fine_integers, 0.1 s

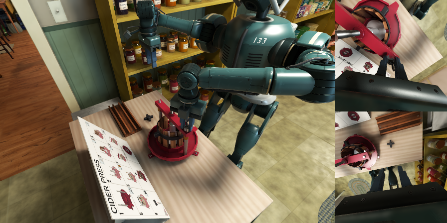R 400 -267 1093, -1 0 -100, -18 -98 0, 37. L 491 37 976, -1 -1 -100, -33 94 -1, 20. Base. Camera 828 327 1438, -49 -57 -66, -74 67 -4
40018,-26727,109341,31283,-2874,-134,3669,49102,3728,97578,5294,-30886,163,1962,0,0,0

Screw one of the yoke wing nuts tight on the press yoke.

40031,-26728,109328,31283,-2873,-138,3669,49125,3716,97584,-2875,-31146,249,47,-4,-7,-1
